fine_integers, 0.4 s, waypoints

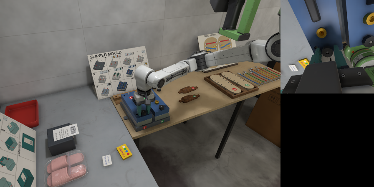R 596 464 84, 0 0 -100, -4 -100 0, 38. Base. Camera -56 762 717, 75 -32 -58, -39 -92 1
59587,46352,8410,-31389,648,-37,3776,0,0,0

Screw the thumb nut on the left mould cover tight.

59597,46340,8416,-28091,-14019,-46,3776,-4,-1,0
